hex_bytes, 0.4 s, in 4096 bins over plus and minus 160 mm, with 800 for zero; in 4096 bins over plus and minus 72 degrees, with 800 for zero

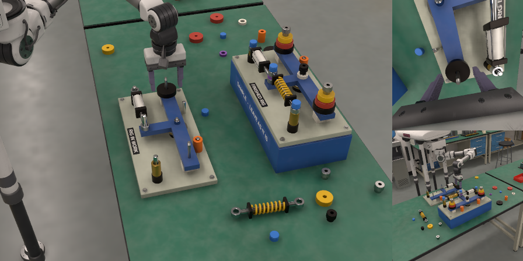R -92 953 1246, 0 100 0, -97 0 -24, 70. Base. Camera 1837, 0 67 74, 100 1 0

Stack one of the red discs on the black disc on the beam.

5576A77738047FE889573800800800
